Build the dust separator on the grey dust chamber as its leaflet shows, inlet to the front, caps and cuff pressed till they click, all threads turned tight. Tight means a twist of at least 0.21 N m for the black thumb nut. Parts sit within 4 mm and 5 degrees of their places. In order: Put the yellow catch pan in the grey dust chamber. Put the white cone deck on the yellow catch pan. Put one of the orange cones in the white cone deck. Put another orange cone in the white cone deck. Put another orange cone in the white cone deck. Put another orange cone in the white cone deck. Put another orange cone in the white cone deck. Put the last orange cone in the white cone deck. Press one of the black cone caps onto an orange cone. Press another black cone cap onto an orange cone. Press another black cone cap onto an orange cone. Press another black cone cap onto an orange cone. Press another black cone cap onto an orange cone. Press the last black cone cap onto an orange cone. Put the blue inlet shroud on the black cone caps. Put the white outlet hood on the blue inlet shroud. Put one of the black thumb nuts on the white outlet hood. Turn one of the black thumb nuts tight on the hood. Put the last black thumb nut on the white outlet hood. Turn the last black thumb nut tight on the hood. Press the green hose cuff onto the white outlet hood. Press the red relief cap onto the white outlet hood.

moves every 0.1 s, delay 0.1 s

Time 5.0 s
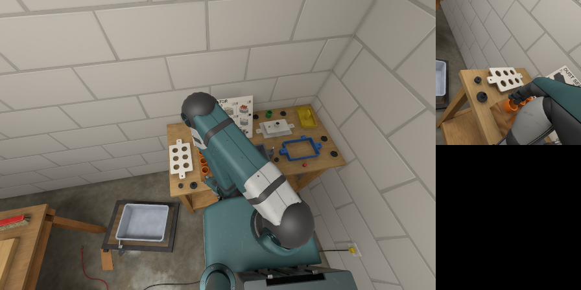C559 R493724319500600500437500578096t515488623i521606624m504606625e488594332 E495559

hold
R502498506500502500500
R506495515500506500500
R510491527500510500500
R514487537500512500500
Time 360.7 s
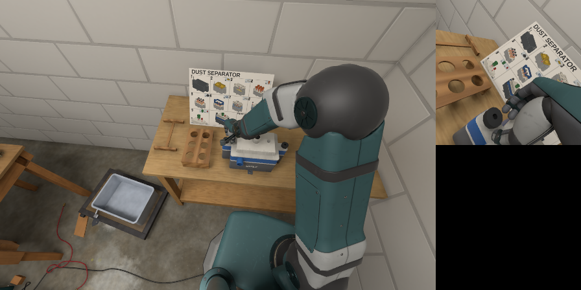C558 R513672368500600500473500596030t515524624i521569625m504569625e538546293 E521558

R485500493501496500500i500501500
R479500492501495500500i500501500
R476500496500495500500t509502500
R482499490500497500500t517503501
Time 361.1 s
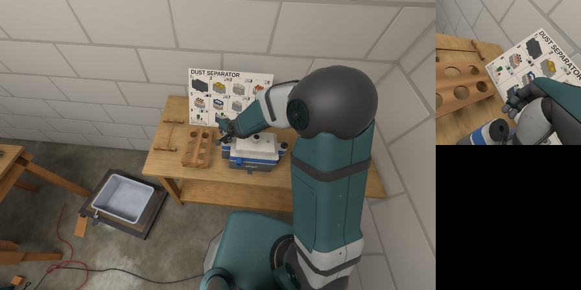C558 R506673367500600500468500595036t498519623i521570625m504570626e534547294 E521558

R490499481500498501500t525509502
R499499477t527514501
R508500478t507505500
R515500493500503500500t497500500
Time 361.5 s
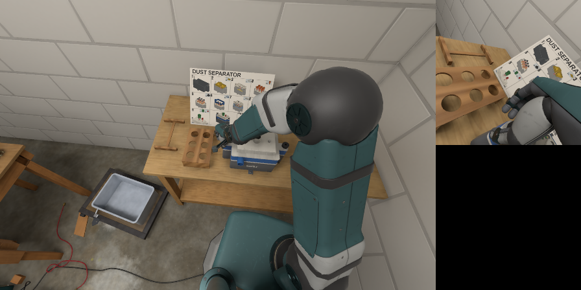C558 R504672360500600500465500594030t522525624i521570625m504570626e534545291 E521558

R519500507500505500500t493498500
R527501509500507500500m499494498
R533501506499507500500m498492498
R522500509499505500500t499499500m499492497
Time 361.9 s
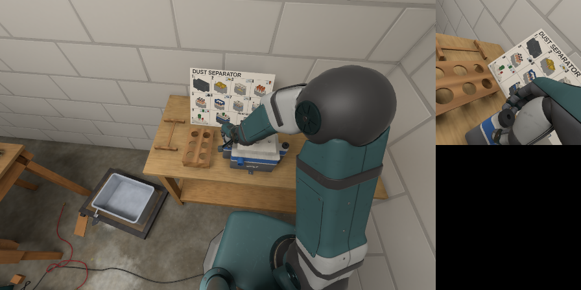C558 R511672361499600501471499596036t516524624i523576626m504574626e537545290 E521558

R508500515i498491499m500498499
R500500513i499493499m500501500
Ri500498500m500502501
Ri500501500
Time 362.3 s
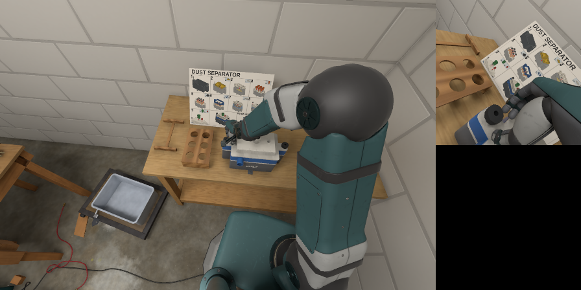C558 R514672365500600500474500597031t515523624i521569625m504569625e538546292 E521558

hold
R499500502
R496500510500499500500
R492499515
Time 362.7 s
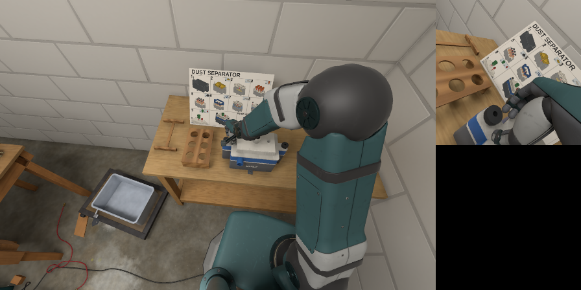C558 R514672366500600500474500597032t515523624i521570625m504570625e538546293 E521558

R488499505500497500500
R484500493501496500500
R479500492501495500500
R476500497500495500500t510503501
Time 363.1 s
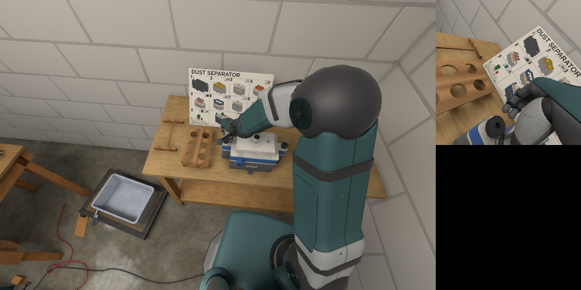C558 R508672367500600500470500595036t507519624i521570625m504570625e536547294 E521558

R482500492t514508500
R491499483500498501500t520513501
R500499477t514515499
R508500477t501503500
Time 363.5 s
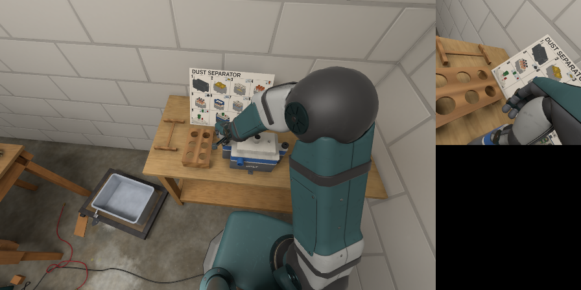C558 R504672362500600500465500594031t519524624i521570625m504570625e534546292 E521558

R513500492500502500500t496499500
R518501506499505500500t494496500
R527501508499507500500m499494499
R533501506500507500500m499492498
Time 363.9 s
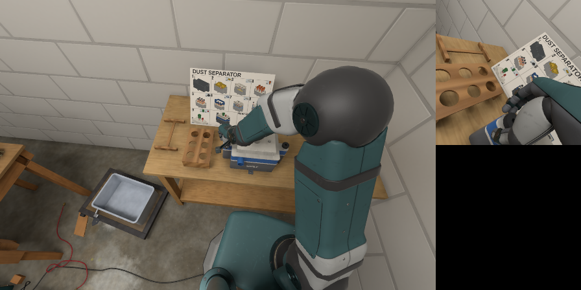C558 R509672360500600500468500595034t516524624i521571625m505577627e536544290 E521558

R522500509500505500500m499491498
R508500515i499491499m500497499
R500500513i500492499m500501500
Ri500498500
